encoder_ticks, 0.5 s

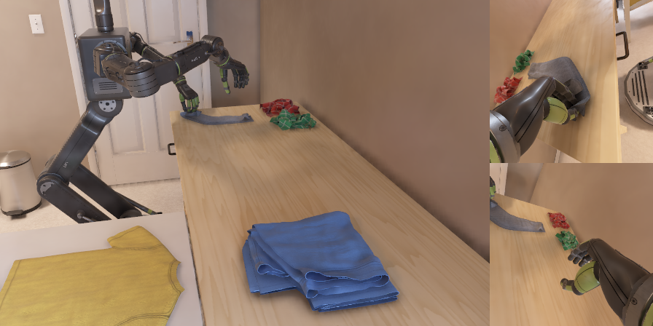R joints 84 71 -72 112 97 -55 -6, 476 -231 1031, 12 13 -98, 68 71 18, 43, tips 15 18 124, 21 76 125, 4 76 125, -12 76 122, -28 78 109. L joints 28 84 -61 124 81 -31 -23, 325 265 795, 0 -1 -100, -56 83 -1, 5, tips 15 -36 124, 21 -55 125, 4 -56 125, -12 -58 121, -28 -57 109. Torso joints 393. Base. Camera 227 -1776 1423, 17 90 -41, 98 -19 -2
3002,2855,1227,3321,3154,1423,1980,43,15,18,124,21,76,125,4,76,125,-12,76,122,-28,78,109,2371,3004,1357,3460,2974,1692,1787,5,15,-36,124,21,-55,125,4,-56,125,-12,-58,121,-28,-57,109,393,0,0,2048

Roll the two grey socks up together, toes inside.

3002,2855,1227,3321,3154,1422,1981,43,15,18,124,21,76,125,4,76,125,-12,76,122,-28,78,109,2372,2997,1356,3456,2969,1684,1790,0,15,-41,124,21,-48,124,4,-49,125,-12,-49,121,-27,-49,109,393,0,0,2048
